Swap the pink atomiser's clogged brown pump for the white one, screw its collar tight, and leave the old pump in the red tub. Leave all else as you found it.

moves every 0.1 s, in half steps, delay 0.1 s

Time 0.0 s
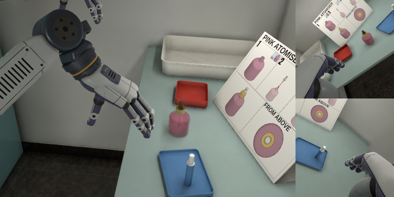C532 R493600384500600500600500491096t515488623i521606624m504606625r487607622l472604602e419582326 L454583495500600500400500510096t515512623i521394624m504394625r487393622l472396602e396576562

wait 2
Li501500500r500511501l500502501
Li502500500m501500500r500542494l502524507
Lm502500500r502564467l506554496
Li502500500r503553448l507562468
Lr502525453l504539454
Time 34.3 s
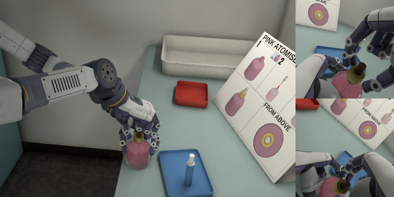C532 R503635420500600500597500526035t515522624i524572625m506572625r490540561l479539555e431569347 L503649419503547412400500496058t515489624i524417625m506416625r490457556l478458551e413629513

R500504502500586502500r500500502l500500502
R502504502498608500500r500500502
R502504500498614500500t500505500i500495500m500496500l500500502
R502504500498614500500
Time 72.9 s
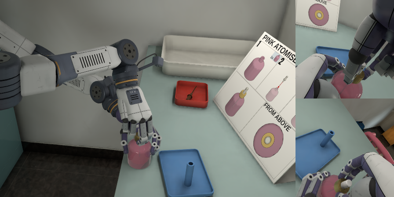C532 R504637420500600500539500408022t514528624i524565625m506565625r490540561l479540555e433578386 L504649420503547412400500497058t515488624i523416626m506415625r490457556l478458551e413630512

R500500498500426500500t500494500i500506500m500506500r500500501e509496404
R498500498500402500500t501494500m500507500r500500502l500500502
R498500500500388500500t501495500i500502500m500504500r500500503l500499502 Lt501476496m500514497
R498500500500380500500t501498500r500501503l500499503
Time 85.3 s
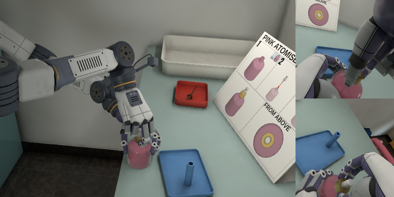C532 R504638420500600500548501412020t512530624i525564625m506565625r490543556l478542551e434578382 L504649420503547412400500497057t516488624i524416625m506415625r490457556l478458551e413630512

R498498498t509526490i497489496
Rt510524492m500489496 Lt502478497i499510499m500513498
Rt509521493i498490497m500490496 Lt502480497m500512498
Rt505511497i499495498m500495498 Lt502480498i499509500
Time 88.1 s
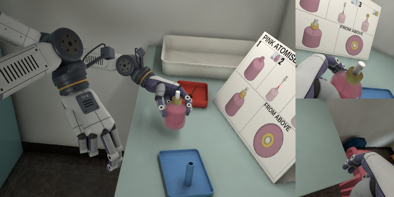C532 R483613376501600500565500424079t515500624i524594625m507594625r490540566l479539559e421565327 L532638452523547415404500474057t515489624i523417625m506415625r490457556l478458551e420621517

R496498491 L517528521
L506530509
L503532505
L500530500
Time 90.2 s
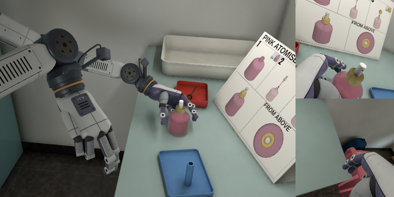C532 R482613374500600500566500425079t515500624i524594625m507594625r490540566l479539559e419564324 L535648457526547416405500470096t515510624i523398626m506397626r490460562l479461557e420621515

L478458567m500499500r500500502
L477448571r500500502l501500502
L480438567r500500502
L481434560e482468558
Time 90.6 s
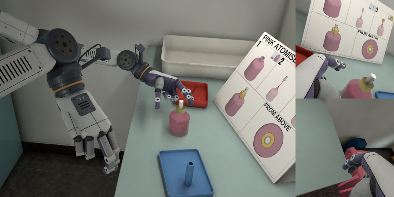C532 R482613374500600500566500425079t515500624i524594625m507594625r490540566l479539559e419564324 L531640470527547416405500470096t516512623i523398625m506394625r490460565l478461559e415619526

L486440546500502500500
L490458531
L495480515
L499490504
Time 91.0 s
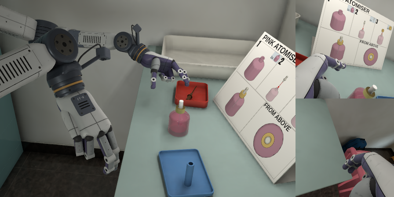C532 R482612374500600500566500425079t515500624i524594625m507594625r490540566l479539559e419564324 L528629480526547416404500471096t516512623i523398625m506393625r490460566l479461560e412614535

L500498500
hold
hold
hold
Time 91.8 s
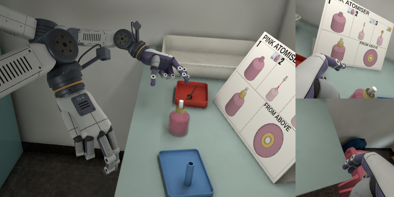C532 R482613374500600500566500425079t515500624i524594625m507594625r490540566l479539559e419564324 L527628480526547415404500471096t516512623i523398625m506393625r490460566l479461560e412614535

hold
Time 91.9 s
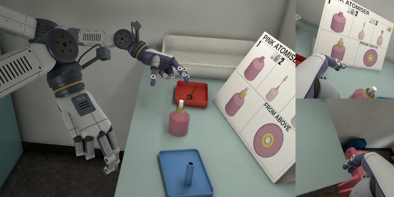C532 R482613374500600500566500425079t515500624i524594625m507594625r490540566l479539559e419564324 L527628480526547415404500471096t516512623i523398625m506393625r490460566l479461560e412614535

hold
hold
hold
hold
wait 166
done
